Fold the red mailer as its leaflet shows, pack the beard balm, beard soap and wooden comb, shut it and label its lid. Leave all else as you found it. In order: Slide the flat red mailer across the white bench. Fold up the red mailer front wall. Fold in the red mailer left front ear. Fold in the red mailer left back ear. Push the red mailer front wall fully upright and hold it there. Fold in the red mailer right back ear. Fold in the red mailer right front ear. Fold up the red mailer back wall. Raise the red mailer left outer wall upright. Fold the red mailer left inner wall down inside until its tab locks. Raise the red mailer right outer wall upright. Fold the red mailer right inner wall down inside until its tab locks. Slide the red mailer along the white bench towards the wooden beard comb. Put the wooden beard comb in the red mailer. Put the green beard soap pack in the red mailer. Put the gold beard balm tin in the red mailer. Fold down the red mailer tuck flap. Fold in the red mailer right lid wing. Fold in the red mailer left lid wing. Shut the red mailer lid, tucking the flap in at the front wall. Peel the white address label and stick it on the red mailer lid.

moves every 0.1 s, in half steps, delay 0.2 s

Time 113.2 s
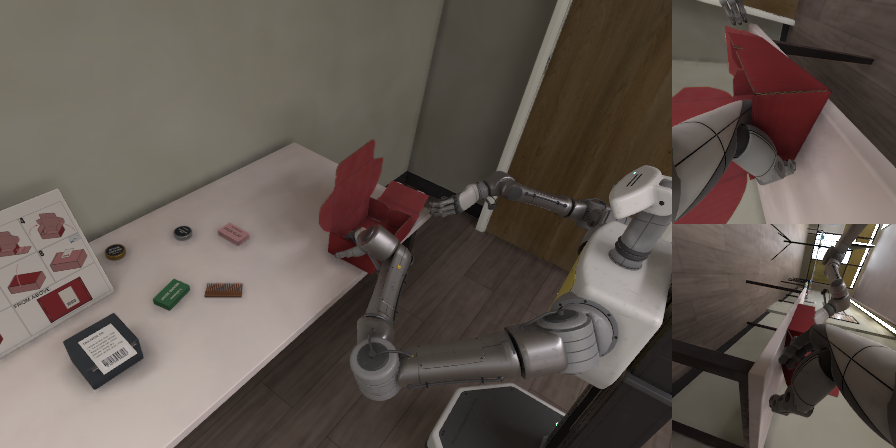C539 R611736580421546540453496412051t513517634i525584635m506585635r489586631e746724564 L527736510432569524453485413018t516467634i519432634m506433634r489436630e544712391

L498526498506498511500i500505500m500505500
L496532501504498512500i500506500m500500499
L494536499i500506500
L494536499504498513500i500502500m500502500r500501500
Lt502483495i499509496m500507498r500503499
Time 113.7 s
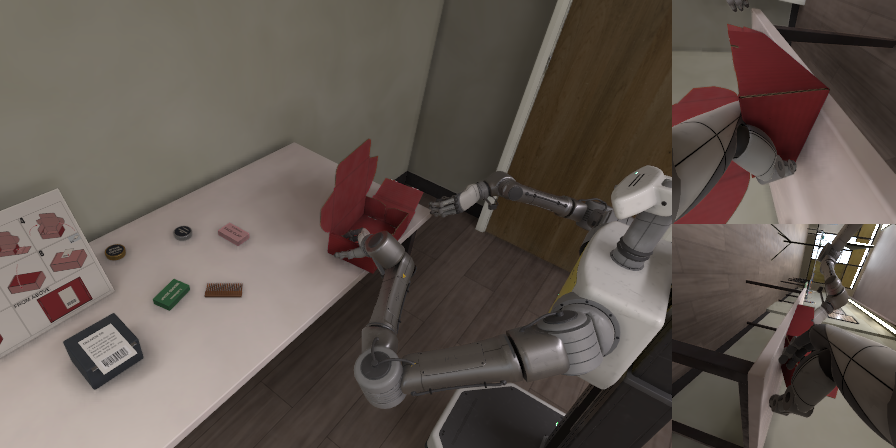C539 R612736579421546540453496412051t513517634i525584635m506585635r489586631e746724564 L526736510426563525461490408015t516468634i525436636m506437636r489434632e547718391

L494534499505498517500t504467487i497518492m499511496r500505498
Lt505459479i496524488m499514493r500507498
R496500501 Lt504464480
R490500512505502503500 Lt504464480
R478502524507502505500 Lt504465480r500504499
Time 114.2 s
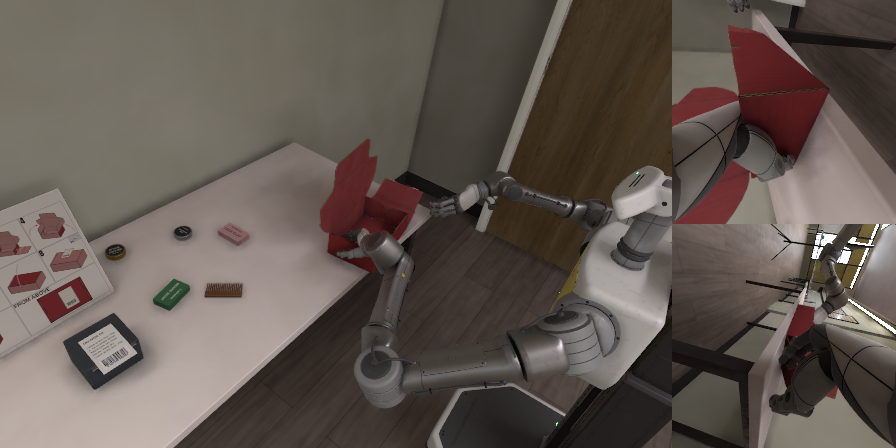C539 R612736579421546540453496412051t513517634i525584635m506585635r489586631e746724564 L526736511427563525460490409004t517460632i525439635m506439635r489438630e547717391

R460500531 Lt504465480
R448494529500500500500 Lt504465480
R453470510491490495500 Lt504465480r500505498
R464446488482480491500 Lt504465480
R466434475478476487500r500499500 Lt504465480
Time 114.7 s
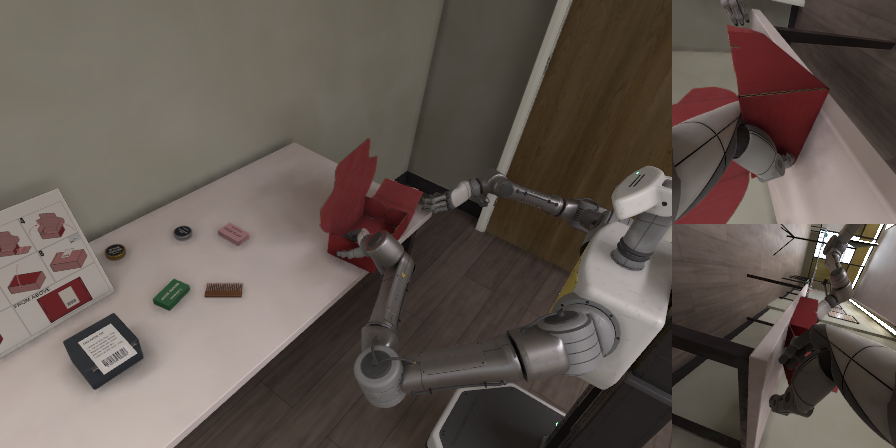C539 R605736585420543542452497412051t513517634i525584635m506585635r489586631e738726567 L526736510427563525461490409004t517459632i524439635m506439635r488439631e546717391

R460434468474476488500 Lt504465480
R455440463474476488500 Lt504465480
R451448459474478488500r499500500 Lt504465480
R444456456472480488500 Lt504465480
R438466455472480488500 Lt504465481
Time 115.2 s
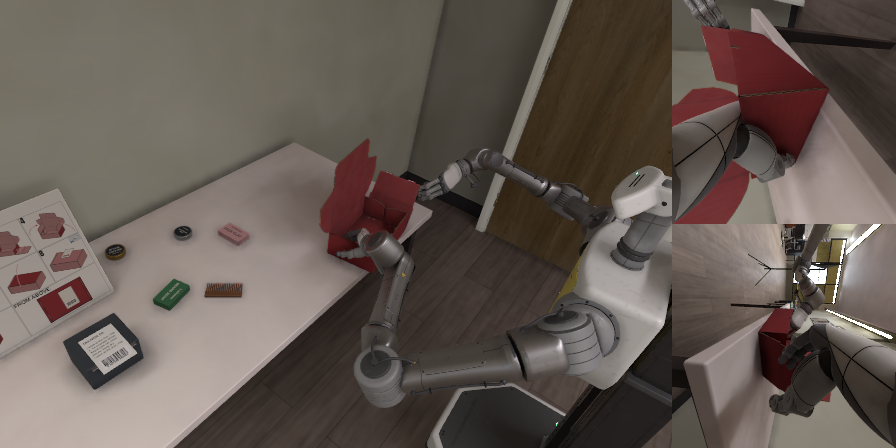C539 R593720578419556515471482406051t513517634i525584635m506585635r489585631e720717576 L526736510427563524461490409004t517459632i524439635m506439635r488440630e546717391

R432476456472480488500 Lt504465481
R435484460474482490500 Lt504465480
R459490474485490494500 Lt504465480
R486496490m501501500 Lt504465480
Lt504465481
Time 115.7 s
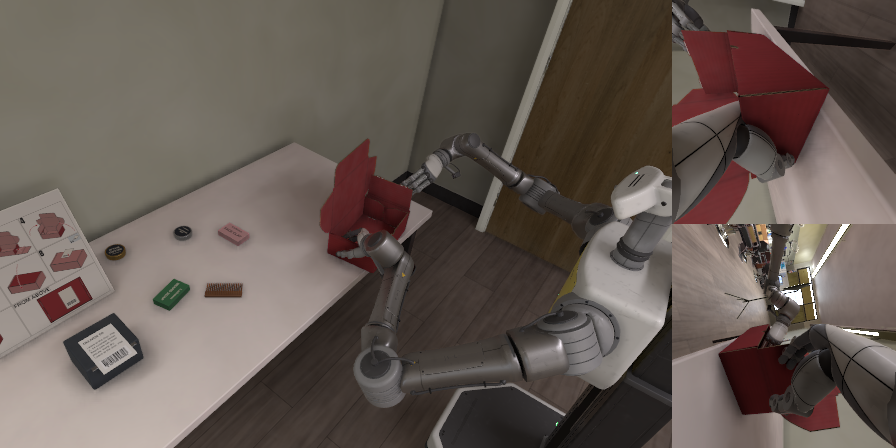C539 R579713567424564487484462409051t513517634i525584635m506584635r488585631e695716578 L526736510427563524461490409004t517459632i524439635m506439635r488440630e546717391

R500502500 Lt504465481
R498502500 Lt504465481
Rm500501500 Lt504465480
R498502500 Lt504465480
R498502502 Lt504465481
Lt504465481
